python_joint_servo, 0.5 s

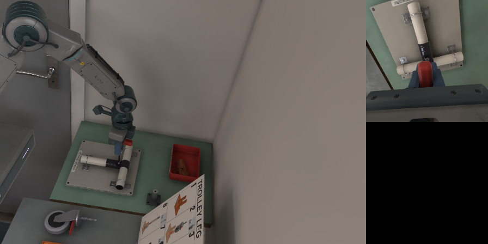R joints -23 26 -1 113 1 41 29, 485 178 109, 0 0 -100, 12 99 0, 17. Torso joints 498. Base. Camera 622 -705 1041, 5 76 -65, 98 10 19
arm.servo_j([-0.402, 0.461, -0.009, 1.966, 0.013, 0.713, 0.499])
arm.gripper.move(0.017)
torso.move(0.498)
base.move(0.000, 0.000, 0.000)

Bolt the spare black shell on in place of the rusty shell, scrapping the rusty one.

arm.servo_j([-0.520, 0.476, -0.150, 1.949, 0.101, 0.732, 0.993])
arm.gripper.move(0.000)
